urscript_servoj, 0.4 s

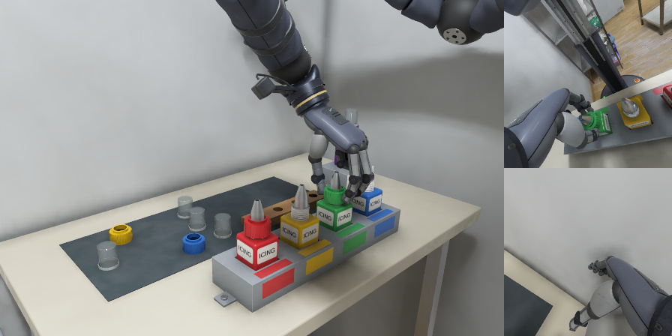R joints 63 26 -40 83 35 -89 31, 681 -190 314, 0 0 -100, 100 0 0, 96, tips 15 -12 123, 21 106 124, 4 106 125, -13 107 122, -28 104 102. L joints 89 -2 -126 73 -39 67 62, 389 -47 101, 0 0 -100, 99 17 0, 30, tips 17 -24 124, 24 -70 126, 6 -69 125, -10 -40 64, -21 -40 58. Torso joints 830. Camera 21 504 374, 67 -66 -34, -70 -72 0
servoj([1.1001, 0.4480, -0.7001, 1.4439, 0.6192, -1.5530, 0.5490]) # right
rq_move(0) # right
set_thumb([0.015, -0.012, 0.123]) # right
set_index([0.021, 0.106, 0.124]) # right
set_middle([0.004, 0.106, 0.125]) # right
set_ring([-0.013, 0.107, 0.122]) # right
set_little([-0.028, 0.104, 0.102]) # right
servoj([1.5495, -0.0410, -2.2027, 1.2752, -0.6760, 1.1715, 1.0797]) # left
rq_move(175) # left
set_thumb([0.017, -0.024, 0.124]) # left
set_index([0.024, -0.070, 0.126]) # left
set_middle([0.006, -0.069, 0.125]) # left
set_ring([-0.010, -0.040, 0.064]) # left
set_little([-0.021, -0.040, 0.058]) # left
set_torso([0.830])

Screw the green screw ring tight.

servoj([1.0982, 0.4454, -0.7029, 1.4418, 0.6161, -1.5504, 0.5504]) # right
servoj([1.4684, -0.0909, -2.0929, 1.1898, -0.8824, 1.3967, 0.9397]) # left
rq_move(220) # left
set_thumb([0.016, -0.047, 0.118]) # left
set_index([0.022, -0.056, 0.122]) # left
set_middle([0.006, -0.059, 0.122]) # left
set_ring([-0.010, -0.040, 0.059]) # left
set_little([-0.021, -0.040, 0.054]) # left
set_torso([0.832])
